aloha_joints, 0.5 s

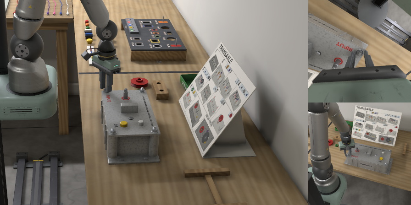R joints 14 7 8 146 -2 27 -37, 321 -31 121, 0 0 -100, -55 83 0, 27. Torso joints 575. Camera 173 -1766 957, 17 87 -46, 99 -16 6
[0.247, 0.128, 0.144, 2.544, -0.038, 0.470, -0.653, 0.24, 0.575]

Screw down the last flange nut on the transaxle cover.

[0.399, 0.133, 0.303, 2.543, -0.086, 0.473, -1.755, 0.24, 0.575]
